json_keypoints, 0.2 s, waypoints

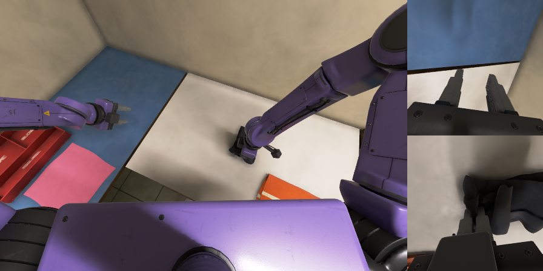R 345 -177 801, 0 0 -100, 93 -37 0, 10. L 473 303 920, 52 -25 -82, 74 -35 58, 42. Base. Camera 111 0 1461, 44 -1 -90, -2 -100 0
{"right": {"points": [344.9, -178.0, 921.2, 331.4, -172.0, 801.2, 359.2, -182.9, 801.2]}, "left": {"points": [410.5, 332.8, 1017.8, 495.8, 292.4, 937.5, 450.1, 313.7, 902.0]}, "base": [0.0, 0.0, 0.000]}

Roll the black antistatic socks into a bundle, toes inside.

{"right": {"points": [372.5, -189.0, 944.4, 349.6, -179.2, 826.3, 373.3, -188.8, 823.7]}, "left": {"points": [411.8, 332.0, 1017.4, 496.9, 291.7, 937.0, 451.1, 313.0, 901.5]}, "base": [-0.1, 0.0, 0.000]}
